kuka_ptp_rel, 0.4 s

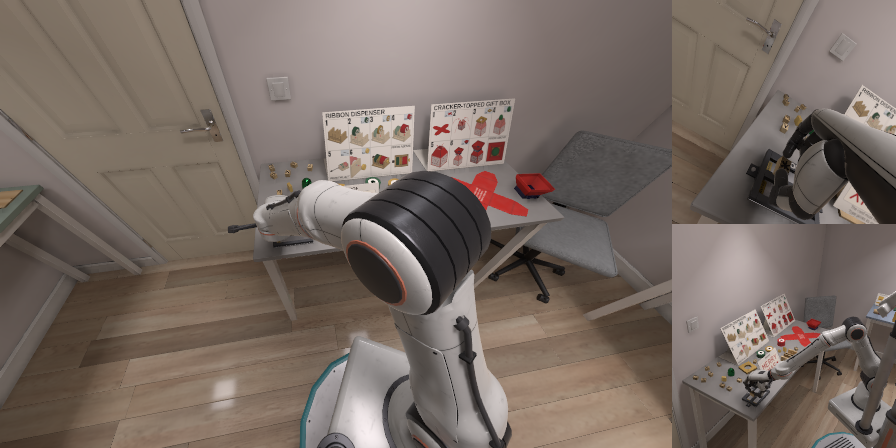R joints -61 24 110 -87 24 102, 441 555 67, 10 15 -98, 89 44 16, 11, tips 24 43 155, 25 88 157, 9 64 89, -14 59 80, -31 59 73. Torso joints 460. Base. Camera 13 183 721, 60 21 -77, 33 -95 0

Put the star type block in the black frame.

PTP_REL {A1 -0.55, A2 0.05, A3 2.87, A4 -8.63, A5 0.29, A6 9.10}
GRIP(0.0)
